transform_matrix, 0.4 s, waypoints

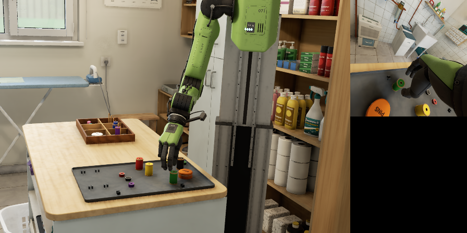R 503 -253 72, 4 -2 -100, 97 -24 5, 41, tips 15 19 124, 24 74 125, 6 75 126, -10 40 66. Base. Camera 1861 -76 574, -96 -12 -24, -14 99 5
matrix: 0.237 0.971 0.042 0.503 0.972 -0.236 -0.022 -0.253 -0.011 0.046 -0.999 0.072; gripper: 0.041; thumb: 0.015 0.019 0.124; index: 0.024 0.074 0.125; middle: 0.006 0.075 0.126; ring: -0.010 0.040 0.066
base: 0.000 0.000 0.000

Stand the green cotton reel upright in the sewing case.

matrix: 0.224 0.974 0.033 0.503 0.974 -0.224 -0.011 -0.244 -0.003 0.035 -0.999 0.071; index: 0.024 0.075 0.125
